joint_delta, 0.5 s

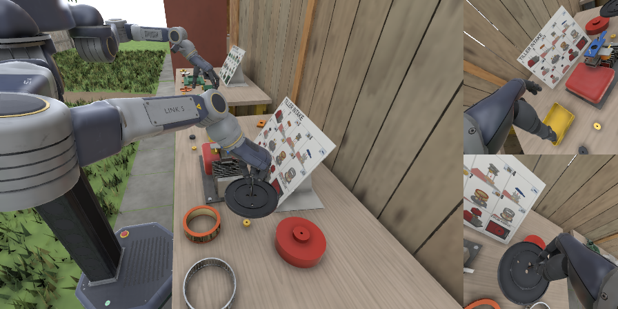R joints 60 87 -102 102 50 -60 67, 532 -279 232, 0 0 -100, 98 -22 0, 0, tips 15 37 124, 16 53 126, 6 45 65, -10 42 58, -22 41 52. L joints 83 96 -90 107 97 -51 -2, 464 310 321, 0 0 -100, -91 42 0, 94, tips 15 7 124, 24 -102 125, 6 -101 125, -10 -40 66, -21 -39 59. Torso joints 627. Base. Camera 380 -688 606, 18 81 -56, 98 -21 1

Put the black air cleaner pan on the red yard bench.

R581442444359489629408500t501507498i501492498m500500500r500500500l500500500 L499496494500494505500499t500500500i500500500m500500500r500500500l500500500 T505 B500500500
